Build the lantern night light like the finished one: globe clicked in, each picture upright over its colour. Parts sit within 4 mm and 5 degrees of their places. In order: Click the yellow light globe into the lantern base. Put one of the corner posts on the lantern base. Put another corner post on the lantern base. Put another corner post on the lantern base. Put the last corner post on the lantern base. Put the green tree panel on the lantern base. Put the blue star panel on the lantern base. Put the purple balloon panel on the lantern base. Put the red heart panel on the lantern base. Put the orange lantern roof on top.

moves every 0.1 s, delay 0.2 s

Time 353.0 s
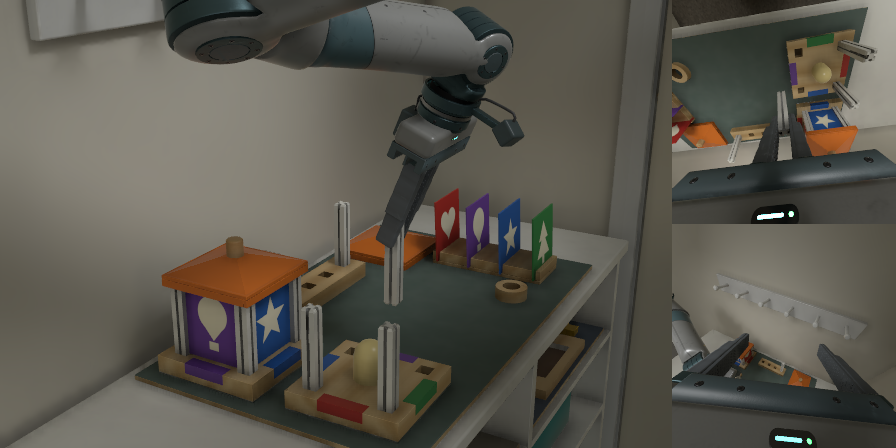C519 R558489562415550518521500598128e649517595 L518600514468593520449500414017e477517450

L515522464e504519484
L509521479
L504516491
L502509497
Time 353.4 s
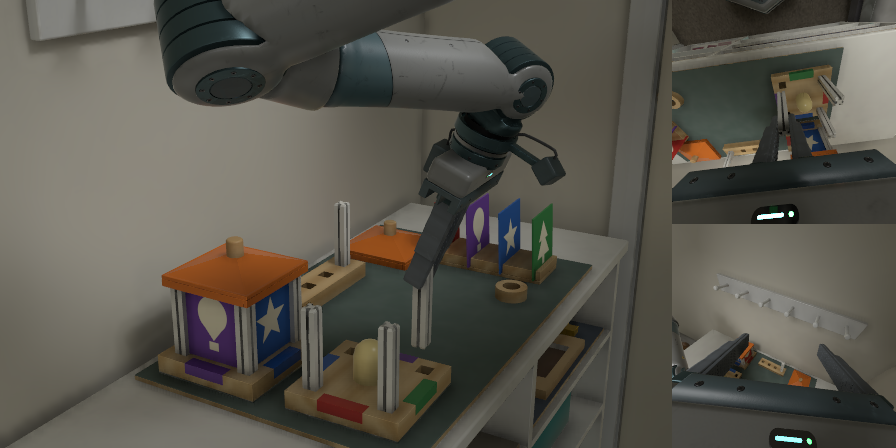C519 R558489561415550518521500598128e649517595 L525607497467593519449500414017e477524441

hold
hold
hold
hold
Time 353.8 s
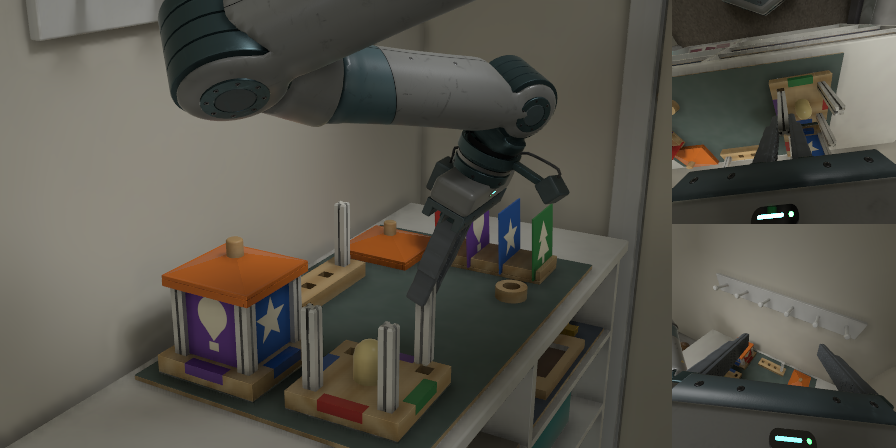C519 R558489562415550518521500598128e649517595 L525610496467593519449499414017e478527439

hold
L501500500
L501502500
L502504500
L502505500
L502505500
L501505500
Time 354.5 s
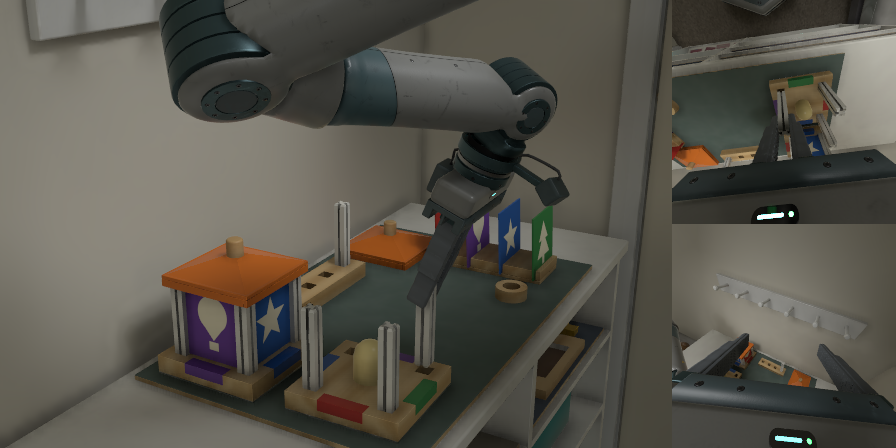C519 R558489562415550518521500598128e649517595 L526611496468593518449499414017e478528440

L501505500
L501505500
L501505499
L501505499
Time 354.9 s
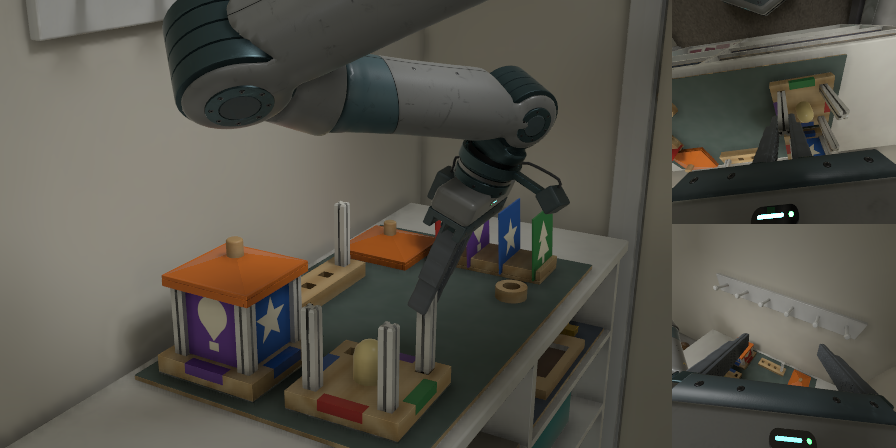C519 R558489562415550518521500598128e649517595 L526613496468593518449499414017e479529440

L501505499
L501505499
L501505500
L501505500
